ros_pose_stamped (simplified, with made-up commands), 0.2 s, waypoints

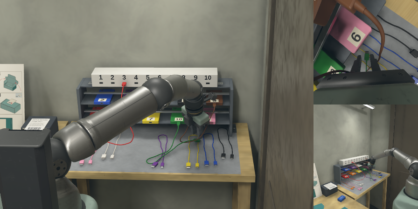R 703 -376 44, 31 -7 -95, -72 -66 -19, 26. Camera -1126 -412 978, 91 9 -40, 9 -100 -3
pose: {position: {x: 0.7033, y: -0.3763, z: 0.0440}, orientation: {x: -0.898, y: 0.409, z: -0.158, w: 0.034}}
gripper: {position: 0.0261}

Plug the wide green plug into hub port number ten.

pose: {position: {x: 0.7028, y: -0.3747, z: 0.0223}, orientation: {x: -0.885, y: 0.426, z: -0.189, w: 0.006}}
